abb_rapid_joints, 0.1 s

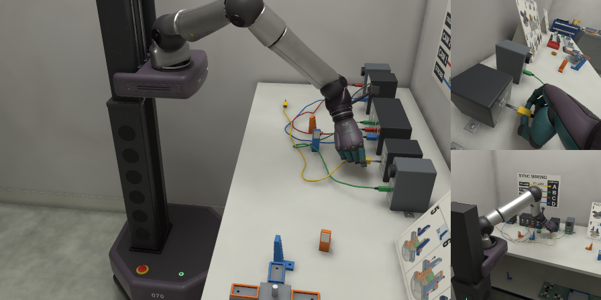R joints 36 69 37 80 75 -53 -29, 671 -233 36, 39 1 -92, 2 -100 0, 4, tips 18 33 107, 18 58 108, 7 45 63, -10 42 56, -22 41 51. Torso joints 716. Base. Camera 478 -1340 718, -16 85 -51, 99 17 -3
MoveAbsJ [36.3,68.9,36.6,79.8,75.0,-52.9,-29.1], vmax, fine, tool0;
g_MoveTo 3.8;
Set_thumb [17.9,32.8,106.8];
Set_index [18.2,58.2,108.4];
Set_middle [6.8,45.1,63.0];
Set_ring [-10.4,42.0,56.2];
Set_little [-21.6,41.2,51.4];
Set_torso [715.7];
Set_base [0.0,0.0,0.0];

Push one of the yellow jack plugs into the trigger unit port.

MoveAbsJ [35.4,69.9,36.7,77.2,75.5,-52.8,-30.4], vmax, fine, tool0;
g_MoveTo 0.0;
Set_thumb [19.9,50.6,97.2];
Set_index [22.2,41.2,96.4];
Set_middle [6.8,44.9,63.4];
Set_ring [-10.6,42.3,56.0];
Set_little [-21.2,41.2,51.3];
Set_base [0.2,0.0,0.0];
